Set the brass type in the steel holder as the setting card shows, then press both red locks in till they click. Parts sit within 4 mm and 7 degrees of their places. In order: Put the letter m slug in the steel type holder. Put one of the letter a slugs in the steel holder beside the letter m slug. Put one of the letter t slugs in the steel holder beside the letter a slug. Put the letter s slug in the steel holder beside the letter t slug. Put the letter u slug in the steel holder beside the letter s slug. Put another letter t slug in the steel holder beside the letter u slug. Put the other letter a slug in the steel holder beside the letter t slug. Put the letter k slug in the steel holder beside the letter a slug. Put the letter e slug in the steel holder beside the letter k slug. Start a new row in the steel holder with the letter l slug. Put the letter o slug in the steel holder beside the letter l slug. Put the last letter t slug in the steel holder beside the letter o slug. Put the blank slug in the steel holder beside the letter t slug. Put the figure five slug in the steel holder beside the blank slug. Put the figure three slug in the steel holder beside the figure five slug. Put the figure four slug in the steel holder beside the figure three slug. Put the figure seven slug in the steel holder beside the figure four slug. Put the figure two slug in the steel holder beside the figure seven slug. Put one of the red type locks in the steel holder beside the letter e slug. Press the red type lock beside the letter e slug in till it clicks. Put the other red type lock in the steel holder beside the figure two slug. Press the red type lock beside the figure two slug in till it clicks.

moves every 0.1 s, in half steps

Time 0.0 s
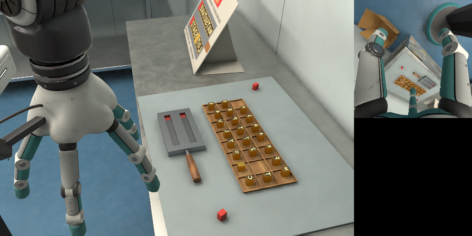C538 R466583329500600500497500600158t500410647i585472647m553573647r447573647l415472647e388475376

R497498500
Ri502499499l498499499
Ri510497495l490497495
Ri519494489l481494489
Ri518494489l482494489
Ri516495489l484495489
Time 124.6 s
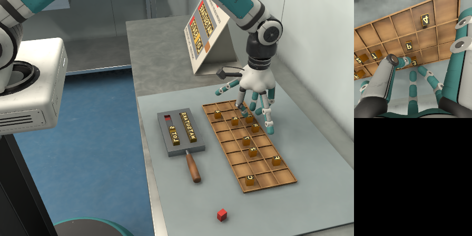C538 R549649447496600498584505553024t500479647i612464629m512516646r488516646l387464629e472523430

hold
R499498499
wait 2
R496506504
R494514511500502500500
R494518509
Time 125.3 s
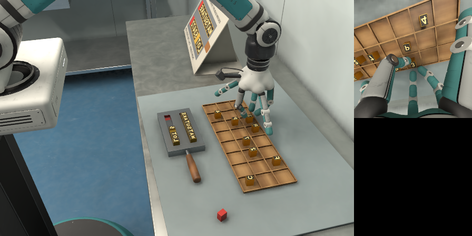C538 R548650449496600498585504553024t500479647i612464629m512516646r488516646l387464629e473524431

R499518501t500503499m499499500r501499500
R500514497t500506499m497496500r503496500
Rt500506500
R497502497t500505500m497496500r503496500
Rt500499500m497496500r500499500
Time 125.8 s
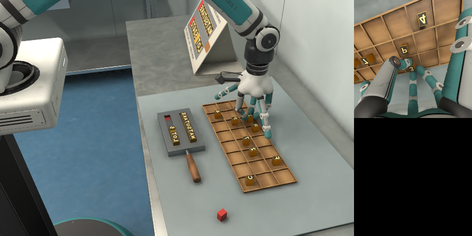C538 R548654449496600498585504553016t500484647i612464629m509513647r490514647l387464629e474526432

Rt500502499i499500501m500499500r501498499l501500501
Ri498500502m500500499l502500502
R499494499i497501503
R499478499i498500502
R497460497
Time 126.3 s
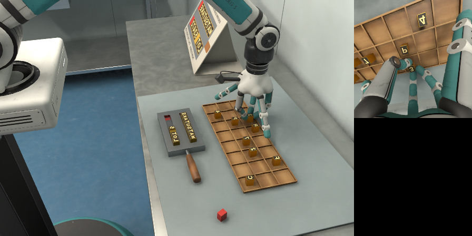C538 R548652449496600498585504553015t500484647i610464632m509512646r490514647l389464631e473525432

R487442496
R476436493
R446456489500502500500
R418484484
R396496480
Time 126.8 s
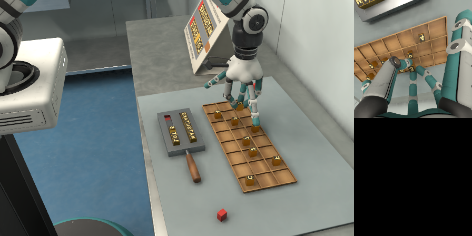C538 R537641448497600498585504552016t500484647i610464632m509512646r490514647l389464631e464511430

R385498477499502501500
R379498478
R379498478501502501500
R382498478501504501500
R387498479
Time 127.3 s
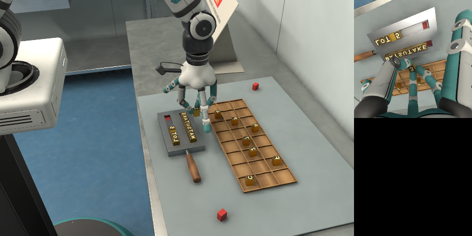C538 R504641442497600498587504550016t500484647i610464632m509512646r490514647l389464631e448496427

R406502481
R433508485
R463518492
R484522496
R496514496
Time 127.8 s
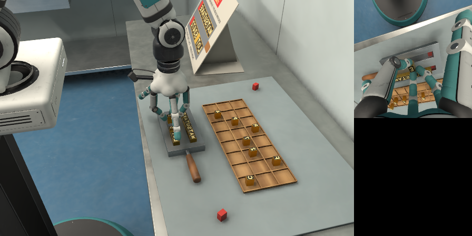C538 R488645440496600498587504550016t500484647i610464632m509512646r490514647l389464631e443493427

R500502497500502500500
R499498499
hold
hold
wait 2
R500500497
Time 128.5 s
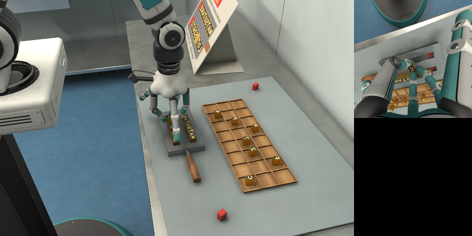C538 R489645440496600498587505549016t500484647i610464632m509512646r490514647l389464631e443494427

R503504497
R503508497
R500510497
R497510494
R498510493
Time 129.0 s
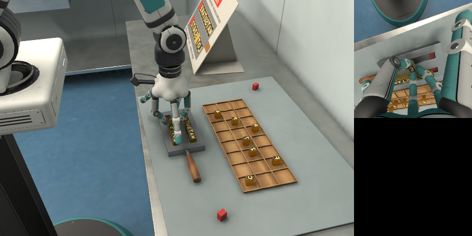C538 R489648439496600498587505549016t500484647i610464632m509512646r490514647l389464631e446495427

R498512493
R499514496
R500512497
R500510497
hold
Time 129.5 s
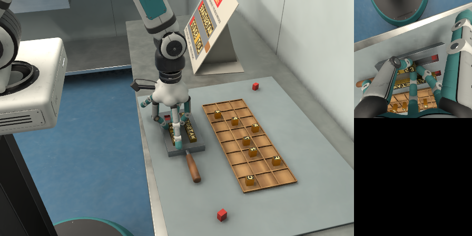C538 R489652439496600498587505549015t500485647i610464632m509512646r491514647l389464631e449497428

hold
Rt500501499
R497498497r500499500
Rt500499500m500501500r500501500
Rm501501500
Rt500499500m501501500r499501500
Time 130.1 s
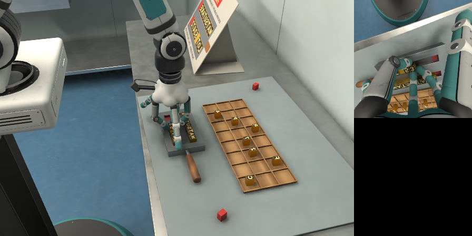C538 R489652439496600498587504549017t500483647i610464632m509513646r491515647l389464631e449497428

R500498497t500499500m501501500r499501500
Rt500497500m502503500r497503500
Rt500497500
Rt500497500i501500499r499501500
Rt500499500i502500498r499500500l499500499
